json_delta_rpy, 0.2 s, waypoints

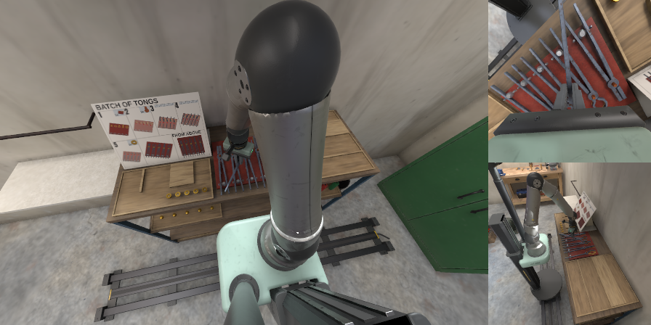R 381 85 87, 0 0 -100, 54 84 0, 9. Base. Camera 0 137 685, 52 -10 -85, -19 -98 0

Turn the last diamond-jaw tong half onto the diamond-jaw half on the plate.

{"arm": {"position": {"x": 19.6, "y": -92.4, "z": 0.2}, "rotation": {"roll": -0.2, "pitch": 0.2, "yaw": 16.7}, "grip": 0.00}, "base": {"forward": 0.0, "left": -0.6, "turn_left": 0.0}}
